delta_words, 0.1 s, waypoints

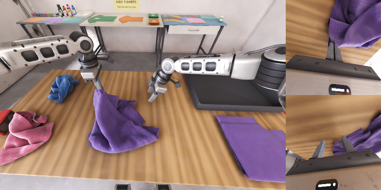R 41 435 389, -35 94 4, 6 6 -100, 54. L -214 362 383, 0 100 0, 5 0 -100, 2. Base. Head 0 48. Camera 519, 0 74 67, 100 0 0

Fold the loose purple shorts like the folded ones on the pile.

R right 24 up 2 near 1 tipnear 1 tipleft 4 L right 36 down 6 away 10 cw 1 close 1 B500500500
